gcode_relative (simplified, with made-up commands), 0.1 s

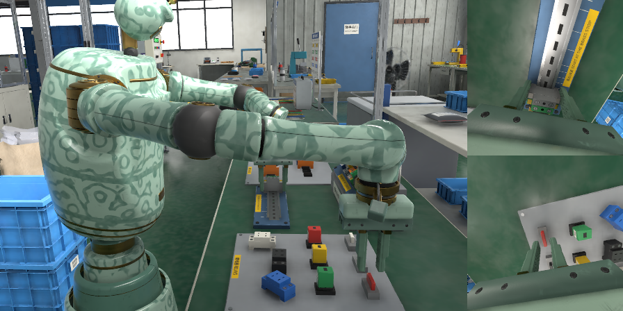R 631 -419 57, -1 0 -100, -100 1 1, 21. L 474 66 28, 0 1 -100, -100 1 0, 55. Base. Camera 444 -1066 427, -7 96 -26, 100 7 -3

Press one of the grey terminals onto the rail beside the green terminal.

T2 G91 G1 X0.1 Y0.0 Z2.9 A0.0 B0.0 C0.0 S69.8
